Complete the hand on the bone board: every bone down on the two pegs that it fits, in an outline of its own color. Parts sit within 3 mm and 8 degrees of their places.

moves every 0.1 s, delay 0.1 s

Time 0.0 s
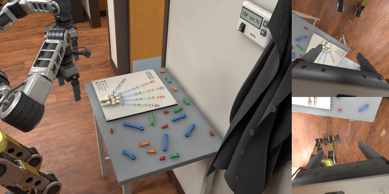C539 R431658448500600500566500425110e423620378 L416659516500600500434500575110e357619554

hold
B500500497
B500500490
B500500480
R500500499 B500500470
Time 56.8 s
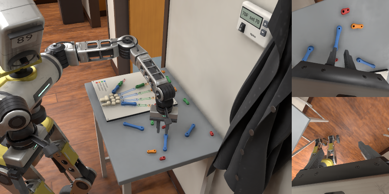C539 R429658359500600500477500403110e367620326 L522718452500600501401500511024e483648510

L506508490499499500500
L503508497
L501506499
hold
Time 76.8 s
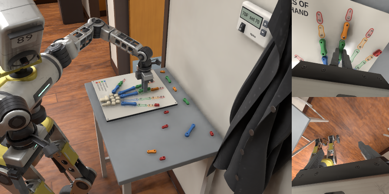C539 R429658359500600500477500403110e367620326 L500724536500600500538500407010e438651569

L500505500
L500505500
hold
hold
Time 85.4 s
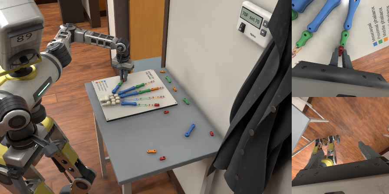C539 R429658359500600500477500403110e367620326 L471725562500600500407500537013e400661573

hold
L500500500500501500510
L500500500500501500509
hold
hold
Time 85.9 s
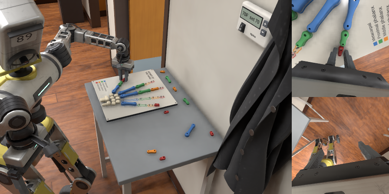C539 R429658359500600500477500403110e367620326 L471725562500600500407500538022e400661573

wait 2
L500490500
L500481500
L499478500
L500480500
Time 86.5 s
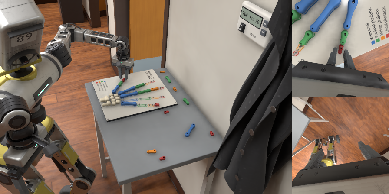C539 R429658359500600500477500403110e367620326 L471720562500600500407500538022e400661573

L500484500
L500490500
L500495500
hold
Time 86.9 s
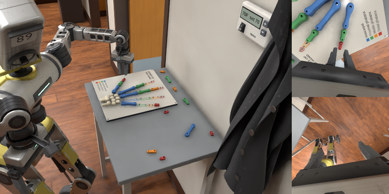C539 R429658359500600500477500403110e367620326 L471714562500600500407500538022e400660573

hold
hold
B503500495
B514500481
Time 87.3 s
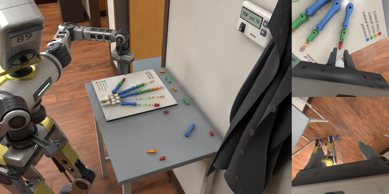C539 R429658359500600500476500403110e367620326 L472714562500600500408500538022e401660573

L501500499 B527499465
B535499456
R501501499 B532499460
B520499475
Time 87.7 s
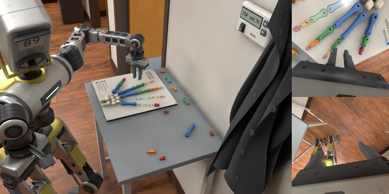C539 R432659351500600501465501406110e365620325 L497714546500600500413500549022e427660567

hold
R498499501 L498500502500499499500
hold
L500500500
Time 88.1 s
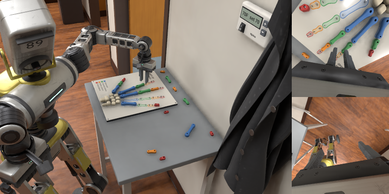C539 R431658350500600500464500407110e365620324 L499714545500600500413500549022e430660565

hold
hold
R500500500
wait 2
L500500495500501500500
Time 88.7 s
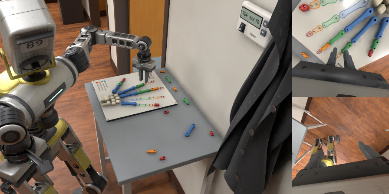C539 R431658350500600500464500407110e365620324 L499714545500600500413500549022e430660566

L501500486500503500500
L503501470500508500500
L504502454500512500504
L504502443500514500500
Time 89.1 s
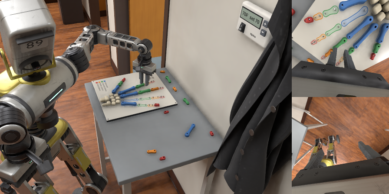C539 R431658350500600500464500407110e365620325 L500714532500600500419500558026e436658565

L504502438500516500500
L504502437500516500500
L505502437499516500500
L505501436499516500500
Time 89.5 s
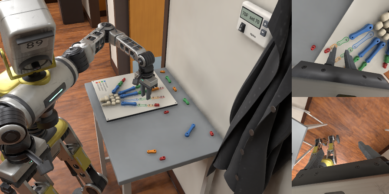C539 R431658350500600500464500407110e365620325 L503715505500600500435500576026e457652561

L504501436500516500500e558484467
L505501436500516500500e557483460
L506502437499517500500e552484454
L505502437499517500500e546487450
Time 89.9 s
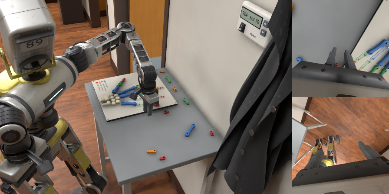C539 R431659350500600500464500407110e365620324 L505716477500600501456499590026e483645544

L505501436499516500500
L505501436499516500500
L504502439499516500500
L503503447499514500500
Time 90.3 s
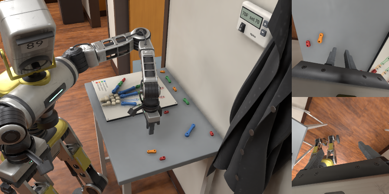C539 R431658349500600500464500407110e365620325 L507717450500600500479500598026e498643519

L503505458500511500500
L502508474500507499500
L502509487499503499500
L501508496
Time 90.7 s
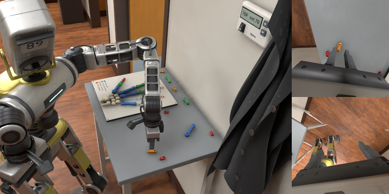C539 R431658349500600500464500407110e365620325 L508720437500600500490500600026e502645506

L501506499
L500503500500500500500
hold
hold
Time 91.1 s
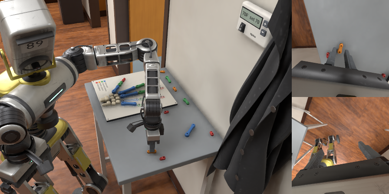C539 R431658350500600500464500407110e365620325 L508721437500600500490500600026e502646506

hold
L500507501e500500499
L500514501
L500515500
L500513500
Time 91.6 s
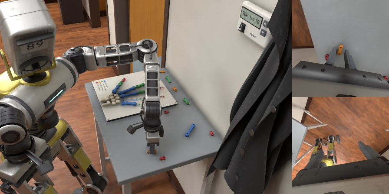C539 R431658350500600500464500407110e365620325 L508726437500600500490500600026e503647505

L500509500
L501504500
hold
hold
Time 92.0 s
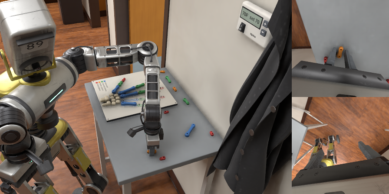C539 R431658350500600500464500407110e365620325 L508729437500600500490500600026e503649504

L500500500500500500474
hold
hold
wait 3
L500487500
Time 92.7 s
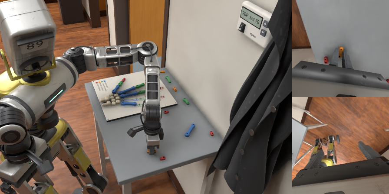C539 R431658350500600500464500407110e365620325 L508729437500600500490500600012e503649504

L500475500
L500474504500496500500
L500481510500490500500
L502488521500478500500
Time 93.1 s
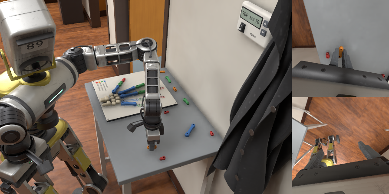C539 R431658349500600500464500407110e365620325 L508720438501600500486500599012e502644508

L503494533500466501500
L504498542500457501500e487496538
L504500545500453500500
L505500545500452500500
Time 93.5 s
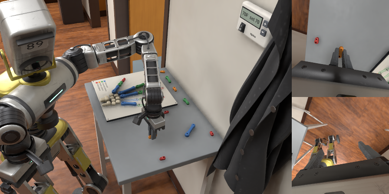C539 R431658350500600500464501407110e365620325 L510717453500600499437500577012e496643524

L505501546501452500500
L504500546501451500500
L504500546500451500500
L504500546500452500500e471503533
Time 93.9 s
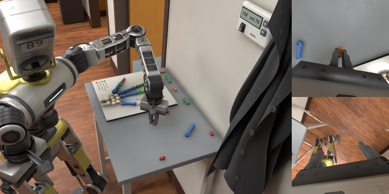C539 R431658350500600501464501407110e365620325 L511717473500600500401500515012e485646541

L504500546500452500500
L504500545501451500500
L505500546501451501500
L505500546500452500500
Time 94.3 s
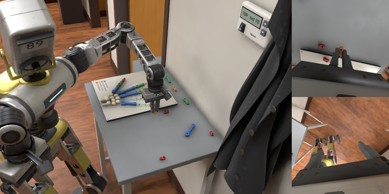C539 R431658350500600500464501407110e365620325 L513717493500600500417500444012e471649553

L504500546500452500500
L504500546501452500500
L504500544501454500500
L504503538500460500500
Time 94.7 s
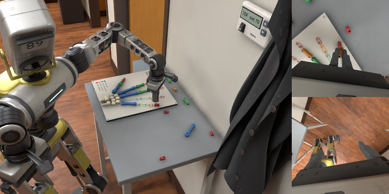C539 R431658350500600500464500407110e365620325 L515717514500600500475500403012e459652560

L503505530500468500500
L502507518500480500500
L501509509501490500500
L500509503
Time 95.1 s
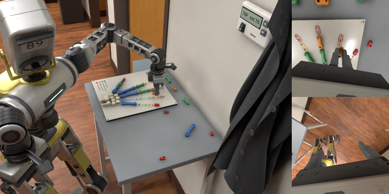C539 R431658350500600500464500407110e365620325 L515720525500600500516500401012e455653562

L500506501
L500503500
hold
hold
